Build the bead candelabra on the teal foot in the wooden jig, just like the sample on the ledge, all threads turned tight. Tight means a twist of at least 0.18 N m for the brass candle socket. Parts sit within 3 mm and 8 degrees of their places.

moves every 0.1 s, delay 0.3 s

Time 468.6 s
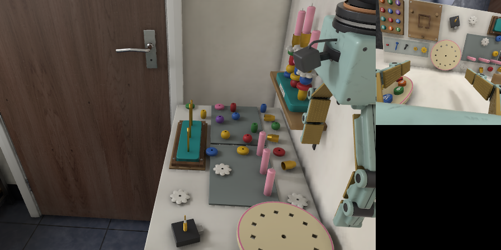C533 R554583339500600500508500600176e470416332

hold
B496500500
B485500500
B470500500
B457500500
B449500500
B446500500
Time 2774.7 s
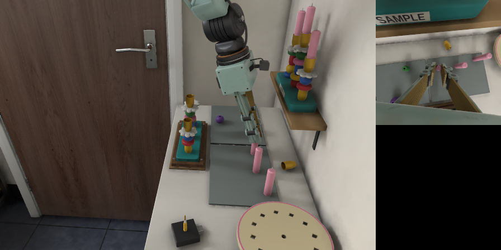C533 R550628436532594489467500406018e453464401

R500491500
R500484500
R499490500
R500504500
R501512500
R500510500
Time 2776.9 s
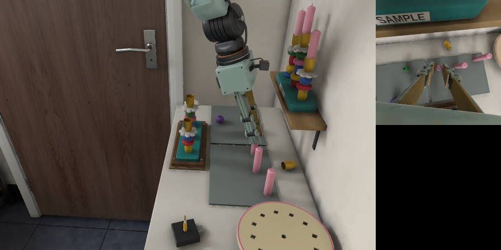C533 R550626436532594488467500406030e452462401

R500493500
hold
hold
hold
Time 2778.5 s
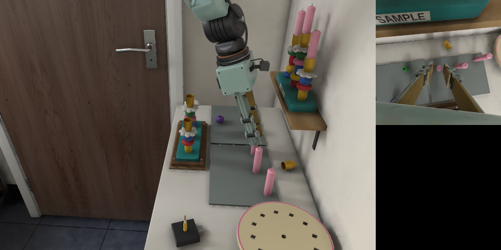C533 R550628436532594488467500406036e453464401

hold
hold
hold
R500500500500500500493
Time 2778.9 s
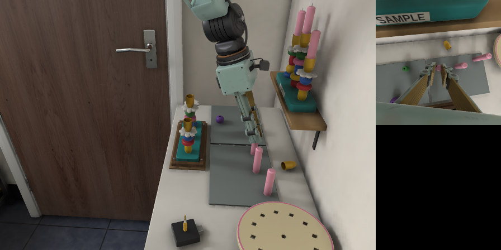C533 R550628436532594488467500406018e453464401

R500500500500500500504
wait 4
R500491500
R500484500
R499490500
R500504500
R501512500500500500500
R500510500
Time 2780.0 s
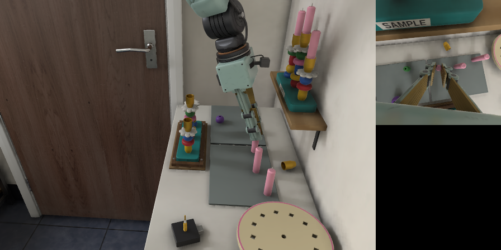C533 R550624436532594489467500406018e452461400

R500506500
hold
hold
hold
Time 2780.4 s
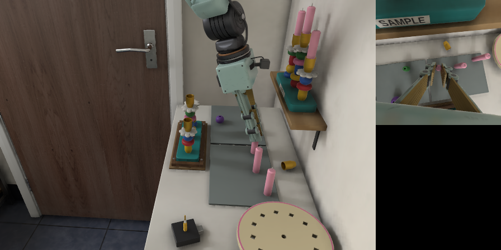C533 R550628436532594489467500406018e453464401

R500501500500500500511
hold
R500500500
hold
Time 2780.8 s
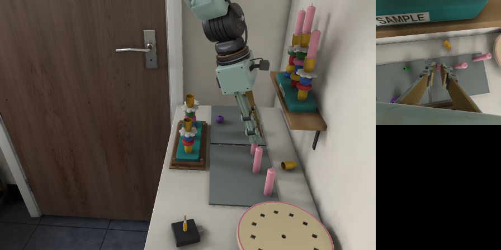C533 R550628436532594489467500406018e453464401

hold
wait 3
R500483500
R500468500500500500506
R499467500
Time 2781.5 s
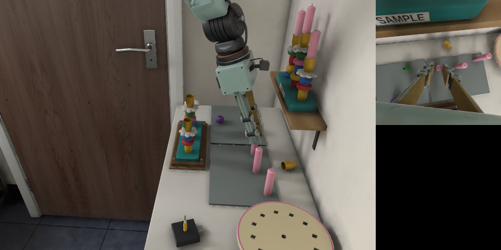C533 R550628436532594489467500406030e453464401

R500480500
R500493500
hold
hold
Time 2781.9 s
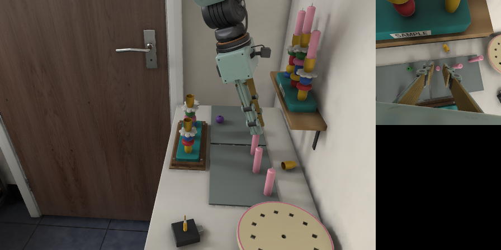C533 R549617436532594489467500406036e449457399

hold
hold
hold
R500515500
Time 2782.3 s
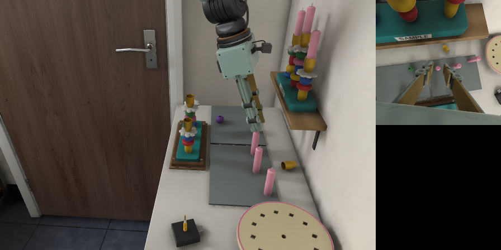C533 R549616436532594489467500406036e449457399

R501529500
R501533500
R500523500
R499510500
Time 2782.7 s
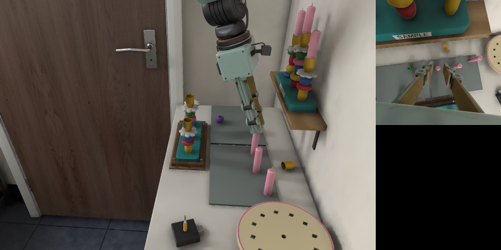C533 R550624436532594488467500406036e451460400

hold
hold
R500500500500500500478
hold
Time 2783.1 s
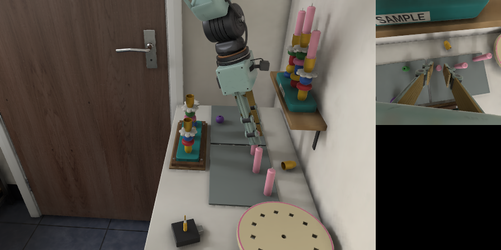C533 R550628436532594489467500406036e453464401

R500500500
hold
hold
hold
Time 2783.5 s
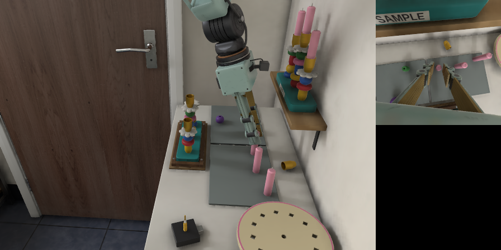C533 R550628436532594489467500406019e453464401

R500500500500500500493
R500500500500500500504
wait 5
R500491500
R500484500
R500490500
R500504500
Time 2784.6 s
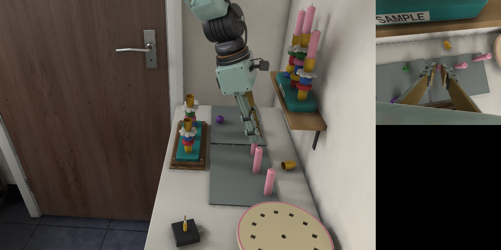C533 R550627436533594489467500406018e452463401

R501512500
R500510500
hold
R500502500
